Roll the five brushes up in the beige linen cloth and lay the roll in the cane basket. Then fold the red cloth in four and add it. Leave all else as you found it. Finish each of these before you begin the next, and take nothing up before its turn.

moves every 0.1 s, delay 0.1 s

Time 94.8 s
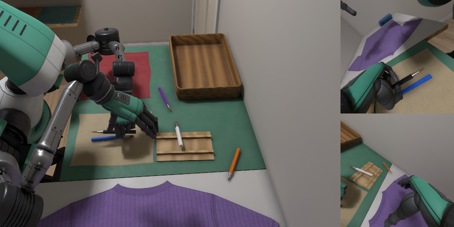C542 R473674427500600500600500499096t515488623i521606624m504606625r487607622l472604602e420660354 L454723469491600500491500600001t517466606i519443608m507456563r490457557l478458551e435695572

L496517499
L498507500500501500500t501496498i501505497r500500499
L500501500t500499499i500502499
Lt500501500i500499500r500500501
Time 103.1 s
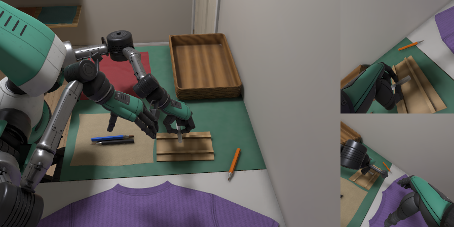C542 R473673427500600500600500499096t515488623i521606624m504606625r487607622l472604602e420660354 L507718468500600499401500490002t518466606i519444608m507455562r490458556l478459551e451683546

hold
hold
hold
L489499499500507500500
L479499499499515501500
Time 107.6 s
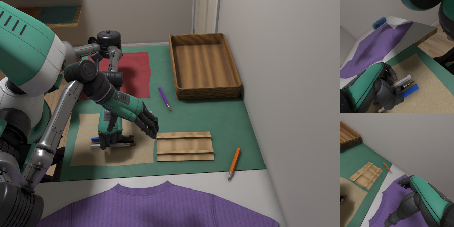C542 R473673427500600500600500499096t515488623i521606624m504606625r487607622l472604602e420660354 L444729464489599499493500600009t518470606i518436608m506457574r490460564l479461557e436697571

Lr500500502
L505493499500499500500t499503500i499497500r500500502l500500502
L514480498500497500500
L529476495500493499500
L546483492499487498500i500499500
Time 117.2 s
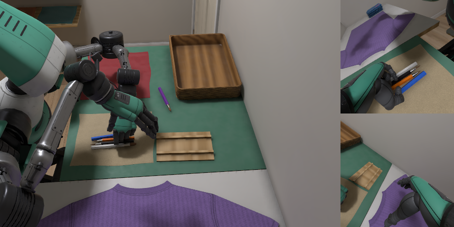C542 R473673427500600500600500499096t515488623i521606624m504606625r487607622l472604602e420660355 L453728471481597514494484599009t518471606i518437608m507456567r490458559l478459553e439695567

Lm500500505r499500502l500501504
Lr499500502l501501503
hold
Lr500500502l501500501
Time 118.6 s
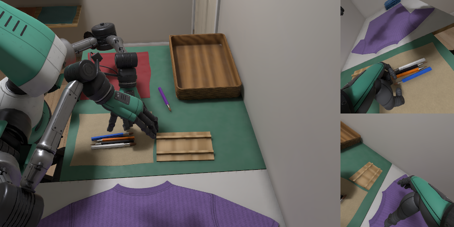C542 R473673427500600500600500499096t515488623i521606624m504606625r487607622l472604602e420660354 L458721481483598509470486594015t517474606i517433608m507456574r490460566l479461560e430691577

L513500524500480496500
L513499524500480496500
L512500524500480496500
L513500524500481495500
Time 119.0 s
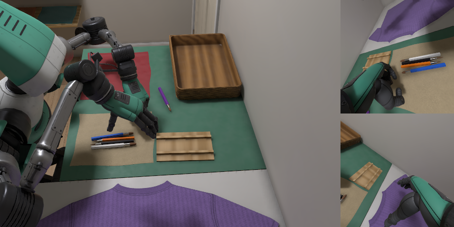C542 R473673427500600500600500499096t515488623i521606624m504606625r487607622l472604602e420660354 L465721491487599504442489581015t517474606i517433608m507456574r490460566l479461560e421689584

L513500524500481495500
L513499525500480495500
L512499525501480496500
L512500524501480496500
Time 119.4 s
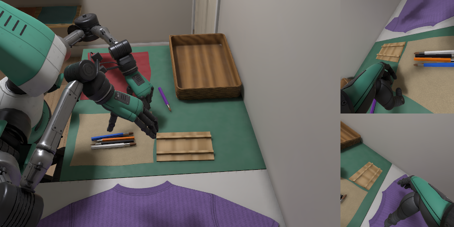C542 R473673427500600500600500499096t515488623i521606624m504606625r487607622l472604602e420660354 L470721501493600501422494562015t517474606i517433608m507456574r490460566l479461560e412688589

L513500524500481496500
L513500524500481495500
L513499524500480495500
L512499524500480495500
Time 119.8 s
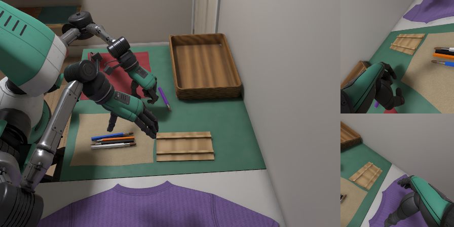C542 R473673427500600500600500499096t515488623i521606624m504606625r487607622l472604602e420660354 L475721511498600500408498539015t517474606i517433608m507456574r490460566l479461560e406688591

L513500524500480496500
L513500524501480496500
L513500523501480496500
L513499524500480495500
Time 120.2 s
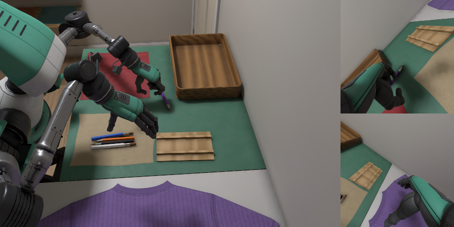C542 R473673427500600500600500499096t515488623i521606624m504606625r487607622l472604602e420660354 L481721521504600500401504512015t517474606i517433608m507456574r490460566l479461560e403688592

L513500524500481495500
L512501524500481495500
L511506522500482496500
L511510520500483496500
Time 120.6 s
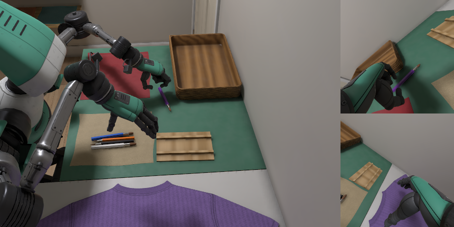C542 R473673427500600500600500499096t515488623i521606624m504606625r487607622l472604602e420660354 L485721529509600502401510488015t517474606i517433608m507456574r490460566l479461560e402688592

L508509513501488497500
L503505506
L500501501
hold
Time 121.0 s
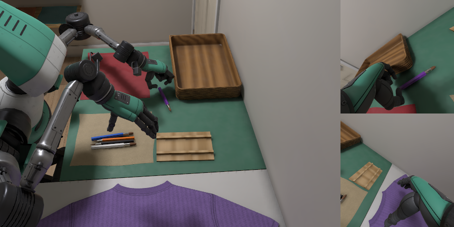C542 R473673427500600500600500499096t515488623i521606624m504606625r487607622l472604602e420660354 L489724536514599504406514468015t517474606i517433608m507456574r490460566l479461560e403689592

hold
L501509498499501500500
L501518496499503500500
L501521497
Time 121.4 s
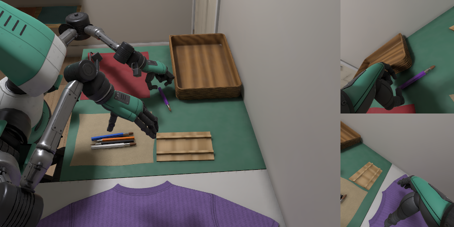C542 R473673427500600500600500499096t515488623i521606624m504606625r487607622l472604602e420660354 L490726536513599504406514469015t517474606i517433608m507456574r490460566l479461560e403689592

L500515499
L500508500
hold
hold
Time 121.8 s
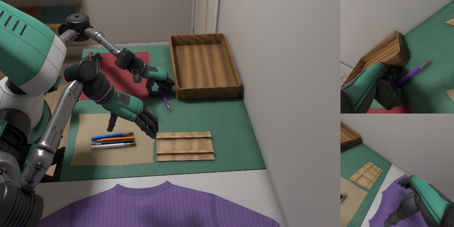C542 R473673427500600500600500499096t515488623i521606624m504606625r487607622l472604602e420660354 L490732536514599504405514471015t517474606i517433608m507456574r490460566l479461560e402691592

Lt500497500i500503500
Lt500495500i500505500
hold
Li501505500
Lt501498500i501505500
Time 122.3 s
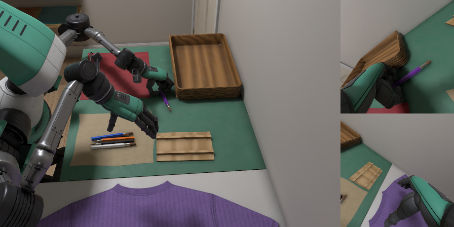C542 R473673427500600500600500499096t515488623i521606624m504606625r487607622l472604602e420660354 L490732536514599504405514471008t517470606i518437608m507456574r490460566l479461560e402691592

Li501505500
Lt500498500i500505500
Lt500497500i500505500
Lt500496500i501505500
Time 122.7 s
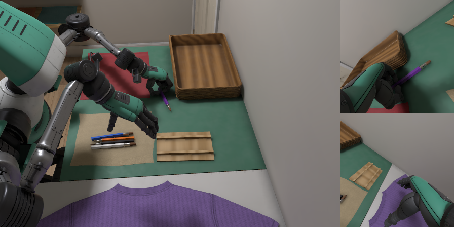C542 R473673427500600500600500499096t515488623i521606624m504606625r487607622l472604602e420660354 L490732536514599504405514471003t518467607i518443608m507456574r490460566l479461560e402691592

Lt500500499i500501499
Lt500498498i500503498m500500499r500500499l500500499
Lt500495497i501505496m500500497r500500497l500500497
hold
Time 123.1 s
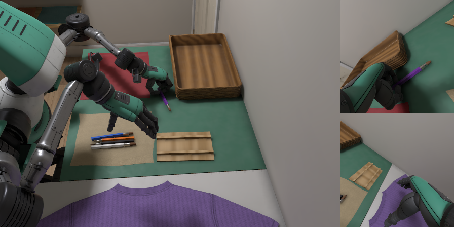C542 R473673427500600500600500499096t515488623i521606624m504606625r487607622l472604602e420660354 L490732536514599504405514471002t518467607i518444608m507456573r490460566l479461559e402691592

Lm500500497r500500497
Lm500500497r500500497l501499498
Lm500500497l501499498
Lm500500497r500500497l501499498
Lm500500497r500499497l500500498
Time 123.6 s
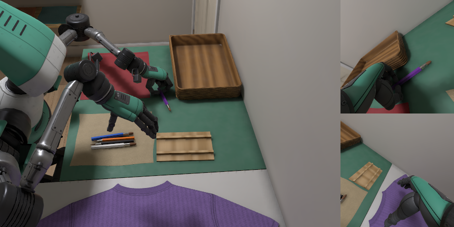C542 R473673427500600500600500499096t515488623i521606624m504606625r487607622l472604602e420660354 L490732536514599504405514471002t518467607i519444608m507456568r490460561l479460555e402691592

hold
Lm500500497r500499497l500500498
hold
L500497500
L500492500t501495497m500499498r500499499l500499499e501495500
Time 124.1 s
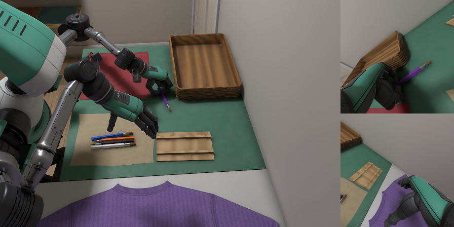C542 R473673427500600500600500499096t515488623i521606624m504606625r487607622l472604602e420660354 L490732536514599504405514471002t518467607i519444608m507456564r490459557l479460552e402691592

L500486500
L500481500
L499477500r499499499l500499499
L500476500
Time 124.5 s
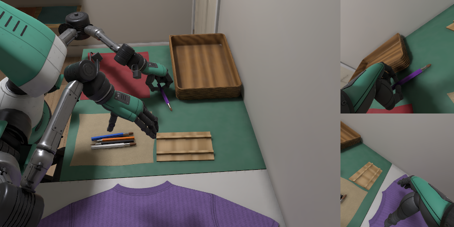C542 R473673427500600500600500499096t515488623i521606624m504606625r487607622l472604602e420660355 L490726535514599504405514471002t518467607i519444608m507455562r490458557l478459552e403689592

L500484500
hold
hold
hold
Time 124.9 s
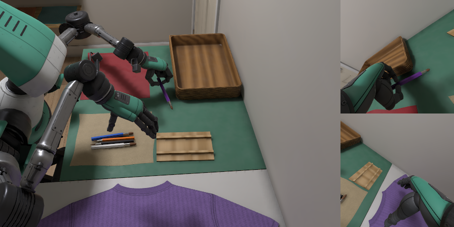C542 R473673427500600500600500499096t515488623i521606624m504606625r487607622l472604602e420660355 L490721536514599504405514471002t518466607i519444608m507455562r489457556l478458551e403688592

L495485489500507502500
L490473479499513503500
L488474474498518503500
L489486475497519504500
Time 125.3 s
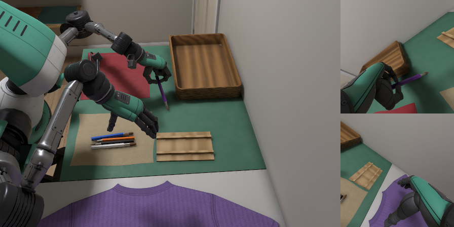C542 R473673427500600500600500499096t515488623i521606624m504606625r487607622l472604602e420660355 L487714530512599501402512482002t518466607i519444608m507455562r489457556l478458551e404687592

L490495476497519504500
L490499476497519504500
L489500476498519504500
L489499476498519504500
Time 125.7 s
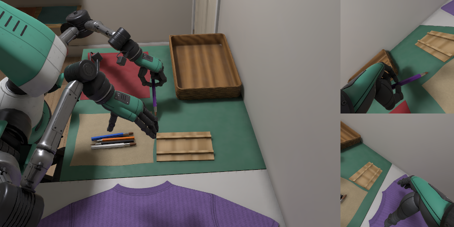C542 R473673427500600500600500499096t515488623i521606624m504606625r487607622l472604602e420660355 L483712520506600496400506508002t518466607i519444608m507455562r489457556l478458551e405686591

L490500476497519503500
L490500476497519504500
L490500476497520504500
L490499476497520504500e510500496
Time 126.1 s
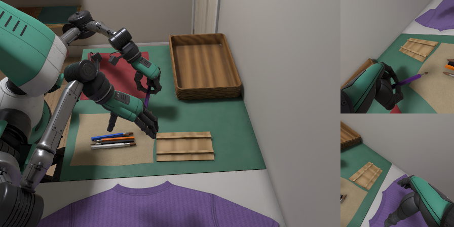C542 R473673427500600500600500499096t515488623i521606624m504606625r487607622l472604602e420660355 L479712510499600492406502534002t518466607i519444608m507455562r489457556l478458551e407687591

L490500477497519504500e510499496
L490499476497519504500
L490500476497519504500
L490499475497519503500t499495496i500504498r500499500
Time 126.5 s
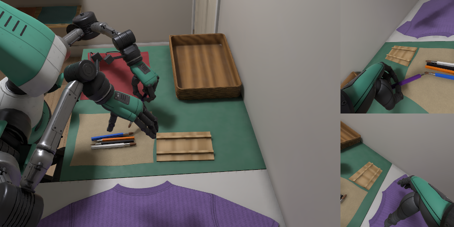C542 R473674427500600500600500499096t515488623i521606624m504606625r487607622l472604602e420660355 L475712500491599490418499558002t518466607i519444608m507455562r489457556l478458551e412687589

L490500476498519503500
L490500476498519504500
L490500476497519504500
L490500476497519504500
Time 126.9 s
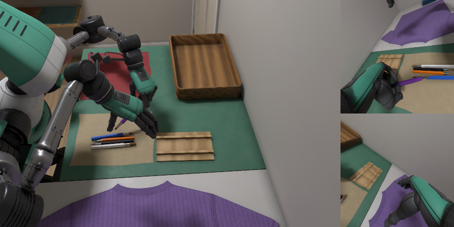C542 R473673427500600500600500499096t515488623i521606624m504606625r487607622l472604602e420660355 L471712492485598490434497575002t518465606i518443608m507455562r490457556l478458551e420689585

L490500476497519504500
L490500475498519504500
L490501475497519504500e522504481
L490501475497519504500
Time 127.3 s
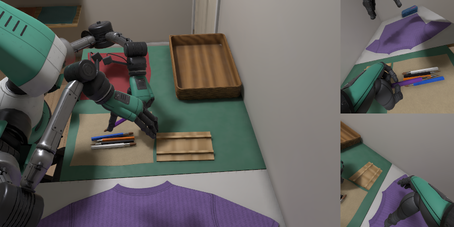C542 R473673427500600500600500499096t515488623i521606624m504606625r487607622l472604602e420660355 L467712482477597492456497590002t518465606i518443608m507455562r490457556l478458551e428691579

L490503476497519504500
L490507476498519503500
L491515478498517503500t500497498i501506497
L493522482498514503500
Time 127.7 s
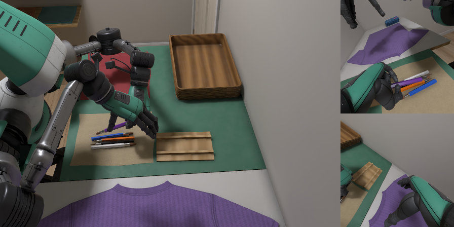C542 R473673427500600500600500499096t515488623i521606624m504606625r487607622l472604602e420660355 L462714471470595496485499599002t518465606i518443608m507455562r490457556l478458551e437694570

L495528489498508502500
L497527494499504501500
L498518498
Lt500498499i501505498
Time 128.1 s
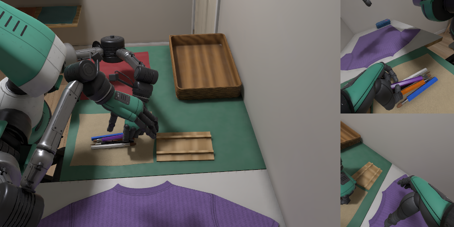C542 R473673427500600500600500499096t515488623i521606624m504606625r487607622l472604602e420660355 L460725467467594498496500600002t518465606i518443609m507455562r490457556l478458551e440700565

L500500500500500499500t500499499i500502499
Lt500501500i500499500
Lt500502500i500498500
Lt500503501i500497500
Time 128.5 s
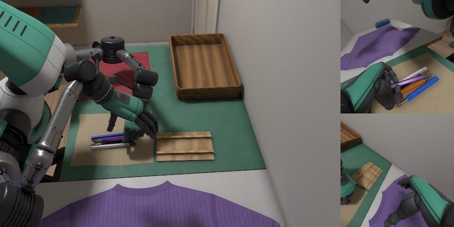C542 R473673427500600500600500499096t515488623i521606624m504606625r487607622l472604602e420660355 L460726467467595498496500600002t518466606i518443609m507455562r490457556l478458551e440700565

Lt500505501i499493500m500501504r500501502l500501501
Lt500503500i499494499m500501506r500502506l501502505
Lr500501504l501503505
Lm499500506r500502506l500501504
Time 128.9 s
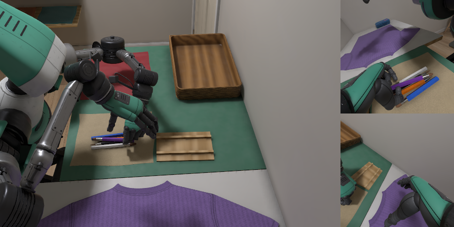C542 R473673427500600500600500499096t515488623i521606624m504606625r487607622l472604602e420660355 L460725467468595498496500600010t517470606i518436608m507456567r490458560l478459554e440700565

Lm499500506r500501505l500500503
hold
Li500501500m500500502
Lm500500501r500500501l501500501
hold
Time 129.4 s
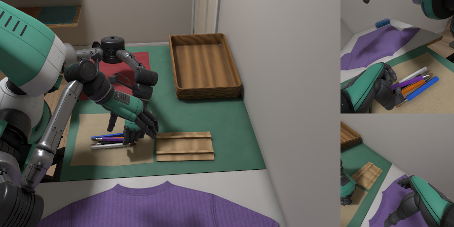C542 R473673427500600500600500499096t515488623i521606624m504606625r487607622l472604602e420660355 L460725467468595498496500600010t518470606i517435608m506456573r490460565l478460558e440700565

L500494500t499505501i499495500m500500501
L501483500l500501501e502490500
L506473501501496497500t499505501
L515467501502490493500t500505500i500496500
L524470502503485490500
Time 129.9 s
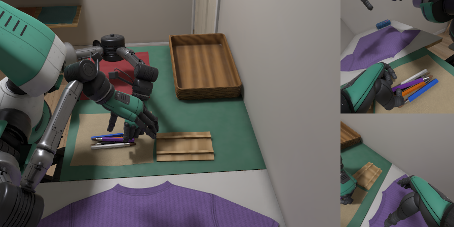C542 R473673427500600500600500499096t515488623i521606624m504606625r487607622l472604602e420660355 L461720467469595498494500600017t517475607i517431608m506456574r490460566l478461559e441697565

L531476502503483489500
L533484502503483489500
L534487501503483488500
L533488501504483488500e502483498
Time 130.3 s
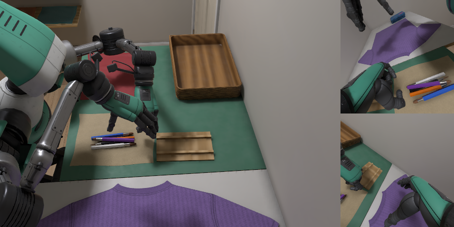C542 R473673427500600500600500499096t515488623i521606624m504606625r487607622l472604602e420660354 L473710468483598497473498596022t517479607i517428608m506456574r490460566l478461559e441690565

L534488501504483488500
L527490501503487491500
L514495501501493495500
hold
